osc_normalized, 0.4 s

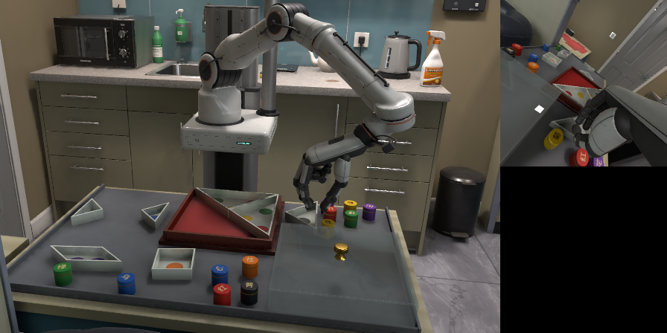R 535 353 855, 1 -13 -99, 1 -99 13, 16, tips 21 48 176, 34 85 178, 9 85 178, -14 57 94, -31 55 85. Base. Camera 1637 336 1363, -93 -13 -36, -15 99 2

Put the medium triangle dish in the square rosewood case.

[-0.006, 0.005, 0.000, 0.000, 0.000, 0.000, 0.77, 0.000, 0.000, 0.000, 0.000, 0.000, 0.000, 0.000, 0.000, 0.000, 0.000, 0.000, 0.000, 0.000, 0.000, 0.000, 0.000, 0.000, 0.000]
